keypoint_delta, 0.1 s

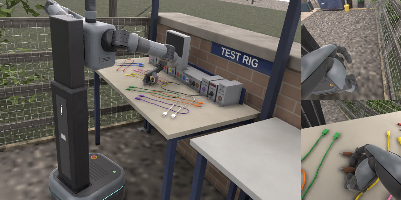R 52 726 1867, 6 88 -47, -93 22 30, 13, tips 17 26 108, 26 66 109, 6 44 75, -13 40 66. L -496 579 2093, -32 88 35, 50 -15 85, 19, tips 17 -22 108, 26 -70 109, 6 -44 75, -13 -40 67. Base. Camera 1568, 3 41 91, 100 -7 0

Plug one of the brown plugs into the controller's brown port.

R500501499496501502504499499t500505500i500496501m500500500r500500500 L500500500502499504498501496t500500500i500500500m500500500r500500500 B500500500
